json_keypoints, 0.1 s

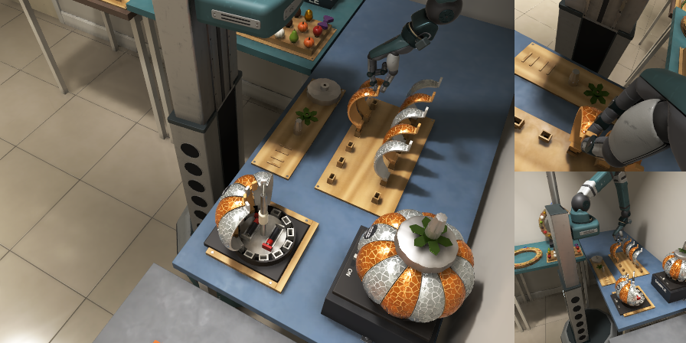R 373 65 192, 14 -32 -94, -96 18 -20, 0, tips 15 38 124, 17 55 125, 6 44 63. Base. Camera 419 -863 978, -23 56 -79, 92 38 0
{"arm": {"points": [356.3, 102.5, 304.3, 382.3, 62.7, 193.7, 363.1, 66.3, 189.7], "thumb": [15.5, 38.2, 124.0], "index": [17.0, 54.6, 125.1], "middle": [6.4, 44.2, 63.4]}, "base": [0.0, 0.0, 0.000]}

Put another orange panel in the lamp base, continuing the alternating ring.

{"arm": {"points": [342.1, 104.5, 311.0, 369.1, 65.3, 200.3, 349.7, 68.4, 196.3], "thumb": [16.2, 47.3, 120.7], "index": [18.4, 44.8, 121.3], "middle": [6.3, 44.2, 63.2]}}
